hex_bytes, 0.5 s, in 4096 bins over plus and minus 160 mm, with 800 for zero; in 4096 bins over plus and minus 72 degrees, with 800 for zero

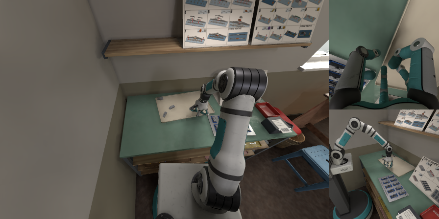R 281 726 568, -2 100 -1, 39 2 92, 37, tips 0 -27 147, 25 -8 108, 15 22 147, -16 21 147, -25 -9 108. Base. Camera 794, 0 77 64, 100 0 0

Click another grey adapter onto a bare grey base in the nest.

E7D8EE8137F17E83DAC47800800800800800800800800800800800800800800800800800800
